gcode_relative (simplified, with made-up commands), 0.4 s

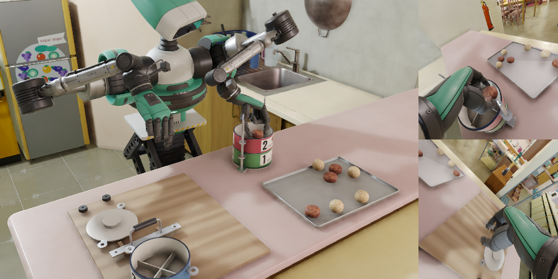R 457 -238 202, -1 0 -100, 98 18 -1, 13, tips 15 27 124, 15 66 125, 6 43 74, -10 40 66, -22 39 60. L 431 111 127, 32 -1 -95, -29 -95 -9, 22, tips 15 -21 124, 15 -72 125, 7 -44 71, -10 -40 63, -21 -39 57. Base. Camera 1362 -645 701, -76 47 -45, 53 85 -1

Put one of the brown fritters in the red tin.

T1 G91 G1 X0.0 Y0.0 Z0.0 A0.0 B0.0 C0.0 S12.2
T2 G91 G1 X1.6 Y-0.3 Z-35.0 A0.0 B0.0 C0.0 S18.3
